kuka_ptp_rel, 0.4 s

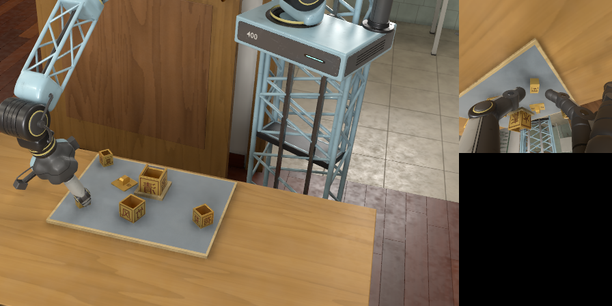R joints 27 73 35 68 144 -77 -65, 766 -120 58, -43 2 -90, -21 -97 8, 38, tips 0 -32 176, 30 125 157, 0 29 178, -30 125 157. Torso joints 612. Camera 1535 868 1005, -68 -48 -55, -62 78 7

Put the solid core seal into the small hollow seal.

PTP_REL {A1 -0.17, A2 1.66, A3 -0.20, A4 -0.82, A5 -0.46, A6 0.59, A7 0.17}
GRIP(30.1)
SET_thumb({thumb_x 0.0, thumb_y 0.9, thumb_z -0.5})
SET_middle({middle_x 0.0, middle_y -2.0, middle_z -0.5})
